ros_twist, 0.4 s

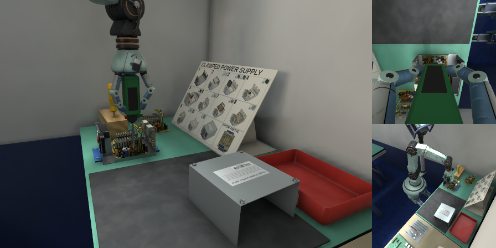R 378 144 166, 1 -1 -100, -87 49 -1, 40, tips 0 -28 145, 26 16 146, -22 13 145. Base. Camera 247 -522 330, 39 87 -31, 91 -41 1

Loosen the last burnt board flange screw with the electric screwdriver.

twist: {linear: {x: 0.087, y: 0.029, z: -0.015}, angular: {x: 0.00, y: 0.00, z: 0.00}}
gripper: {position: 0.025}
thumb: {thumb_x: 0.000, thumb_y: 0.000, thumb_z: 0.000}
index: {index_x: 0.000, index_y: 0.000, index_z: 0.000}
middle: {middle_x: 0.000, middle_y: 0.000, middle_z: 0.000}
cmd_vel: {linear: {x: 0.000, y: 0.000}, angular: {z: 0.000}}
